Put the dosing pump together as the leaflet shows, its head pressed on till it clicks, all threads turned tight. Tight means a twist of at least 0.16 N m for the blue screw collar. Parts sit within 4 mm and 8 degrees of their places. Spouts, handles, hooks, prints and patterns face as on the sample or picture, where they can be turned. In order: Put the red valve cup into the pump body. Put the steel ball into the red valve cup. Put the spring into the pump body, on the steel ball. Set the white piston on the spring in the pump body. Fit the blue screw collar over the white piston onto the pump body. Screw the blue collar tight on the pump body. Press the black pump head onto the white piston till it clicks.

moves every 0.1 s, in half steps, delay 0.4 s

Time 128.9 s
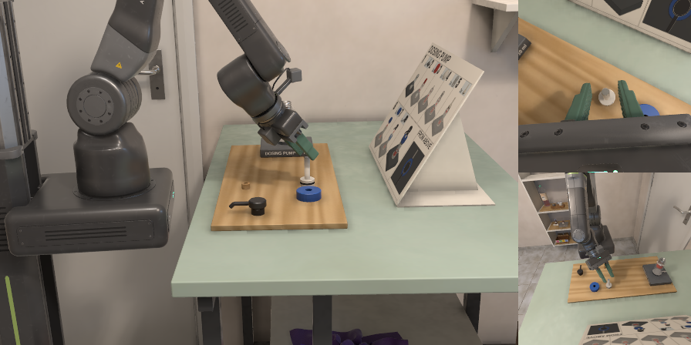C518 R521594578556575536554500416036e463458559

R498502500
hold
R498498500500500500464
hold
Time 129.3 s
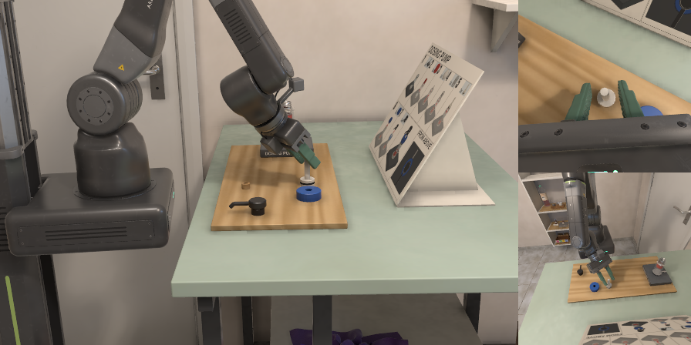C518 R522598578555575536554500416036e470462557

hold
hold
hold
hold
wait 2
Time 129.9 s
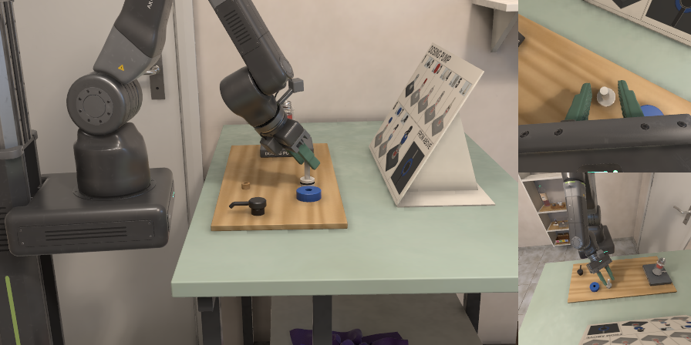C518 R522598578555575536554500416034e470462557

R500482502
R499464504
R496438509498496500500
R495420519498490500500
R494408536500482500500
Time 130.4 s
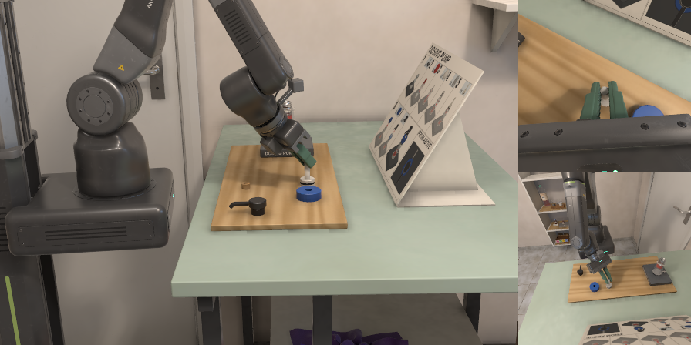C518 R522598578555575536554501416011e470462557

R492408552500474500500
R488418569500470500500
R486432585500468500500
R483450599500466500500
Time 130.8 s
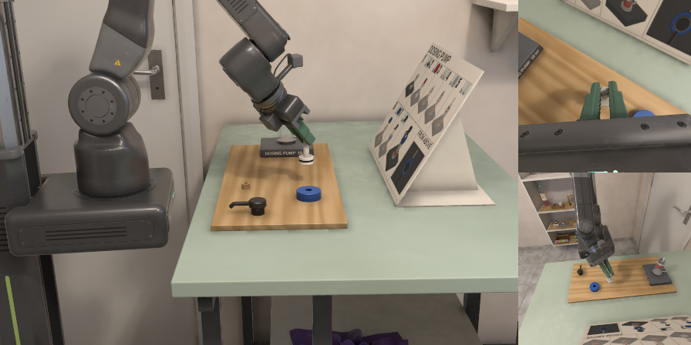C518 R521584581553575539559500419011e454455562

R481464607502464500500
R481480608502464500500
R483488609502466500500
R482496611502468500500
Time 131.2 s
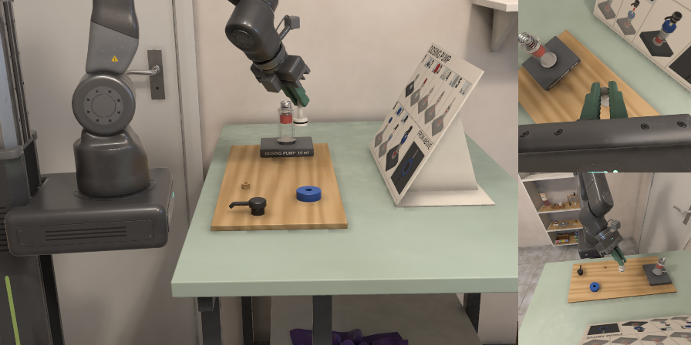C518 R519568597543575549575500434011e435451566

R481500607502472500500
R484502595500478500500
R486502579500486500500
R489502555
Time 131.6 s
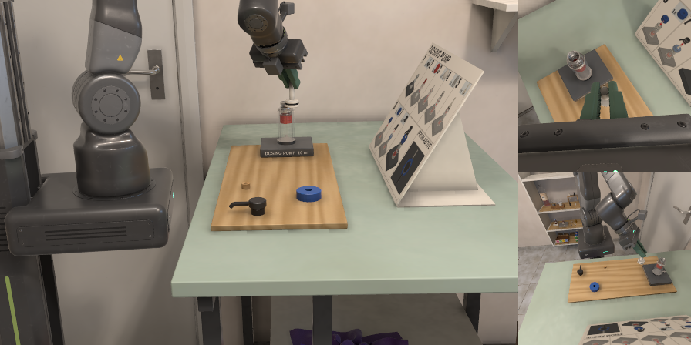C518 R515564620529575559589500455011e435451569

R494500536502498500500
R496500516
R499500504
hold
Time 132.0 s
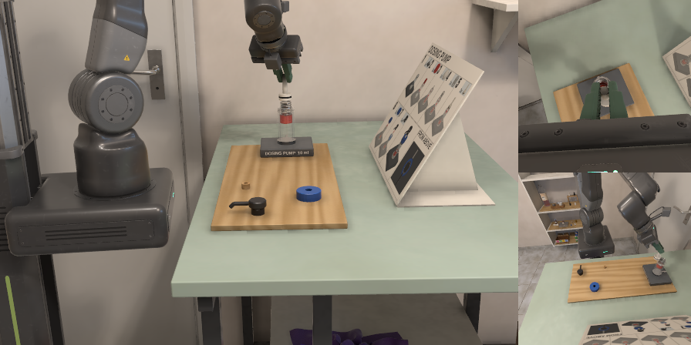C518 R512564639521576562595500468011e440452575

hold
hold
hold
R499498496
hold
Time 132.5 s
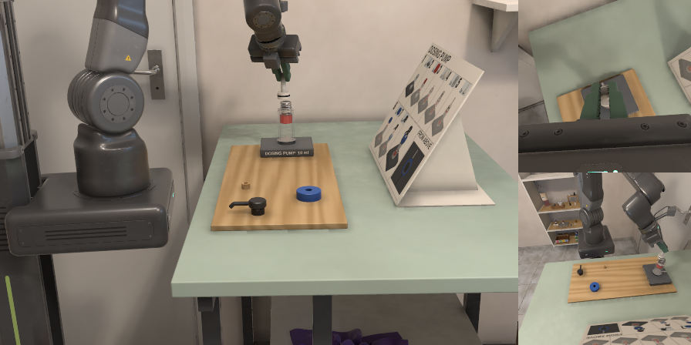C518 R511564643520575563595500469011e441452577

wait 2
R503500505
R506502512
R505504514
R504504511
R501506506
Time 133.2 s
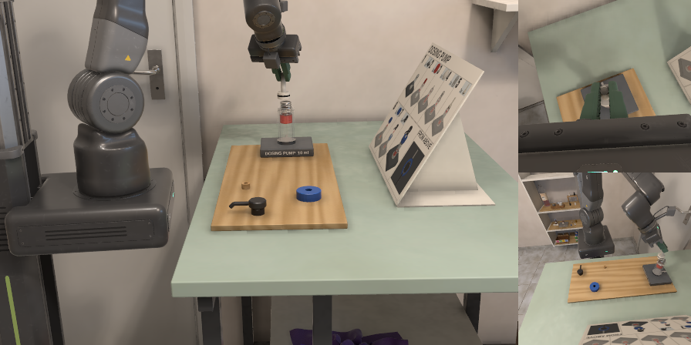C518 R511564642520575563595500469011e440452577

R500508502
R498512500
R500516498
R500520498
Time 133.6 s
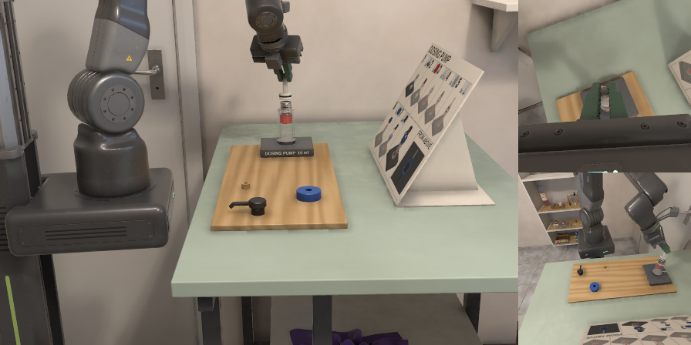C518 R513565645520575563595500469011e442453579

R499530498
R498536500
R500536500
R500536500
